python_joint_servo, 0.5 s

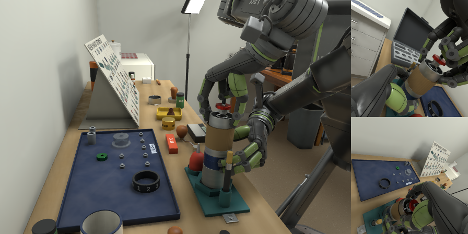R joints 100 -10 -98 59 79 -114 137, 521 24 166, 1 0 -100, 29 -96 0, 41, tips 16 19 124, 24 73 125, 6 76 125, -10 42 56, -22 42 51. L joints 90 -1 -127 102 31 -109 -143, 518 25 76, 90 -23 -37, -24 -97 1, 47, tips 15 -16 124, 24 -78 125, 7 -78 125, -10 -43 56, -22 -42 50. Torso joints 368. Base. Camera 859 405 350, -49 -80 -35, -86 51 3
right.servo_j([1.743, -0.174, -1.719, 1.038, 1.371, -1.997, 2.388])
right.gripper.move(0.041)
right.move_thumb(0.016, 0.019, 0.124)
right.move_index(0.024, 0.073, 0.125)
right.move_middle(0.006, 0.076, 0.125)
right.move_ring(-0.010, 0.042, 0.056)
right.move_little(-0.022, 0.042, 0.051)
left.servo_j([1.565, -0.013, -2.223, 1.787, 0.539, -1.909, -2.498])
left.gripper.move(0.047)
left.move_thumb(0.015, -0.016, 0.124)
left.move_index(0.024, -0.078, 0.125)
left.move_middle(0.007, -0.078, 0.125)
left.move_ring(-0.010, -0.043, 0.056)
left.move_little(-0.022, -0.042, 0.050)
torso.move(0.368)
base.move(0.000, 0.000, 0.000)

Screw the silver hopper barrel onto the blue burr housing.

right.servo_j([1.766, -0.085, -1.719, 1.235, 1.302, -1.896, 2.225])
right.gripper.move(0.048)
right.move_thumb(0.017, 0.014, 0.125)
right.move_index(0.024, 0.077, 0.125)
right.move_middle(0.006, 0.080, 0.125)
right.move_ring(-0.011, 0.042, 0.056)
left.servo_j([1.564, -0.012, -2.224, 1.784, 0.538, -1.906, -2.498])
left.gripper.move(0.033)
left.move_thumb(0.017, -0.048, 0.116)
left.move_index(0.023, -0.062, 0.122)
left.move_middle(0.006, -0.063, 0.122)
left.move_ring(-0.010, -0.043, 0.055)
left.move_little(-0.022, -0.042, 0.051)
